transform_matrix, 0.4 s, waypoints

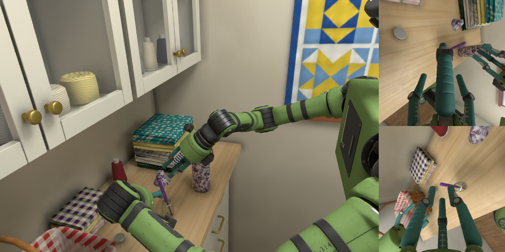R 592 15 184, 69 12 -71, -21 -91 -36, 29. L 603 160 158, 23 -70 -68, 21 -65 73, 80. Camera 264 637 645, 35 -84 -41, -93 -36 -6
right matrix: 0.693 -0.205 0.691 0.592 -0.391 -0.912 0.122 0.015 0.605 -0.355 -0.713 0.184; gripper: 0.029
left matrix: 0.950 0.215 0.227 0.603 0.313 -0.647 -0.696 0.160 -0.002 0.732 -0.681 0.158; gripper: 0.080

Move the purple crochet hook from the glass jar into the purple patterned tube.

right matrix: 0.664 -0.239 0.709 0.635 -0.446 -0.887 0.120 0.029 0.600 -0.396 -0.695 0.144
left matrix: 0.950 0.215 0.227 0.603 0.312 -0.646 -0.696 0.160 -0.003 0.732 -0.681 0.158
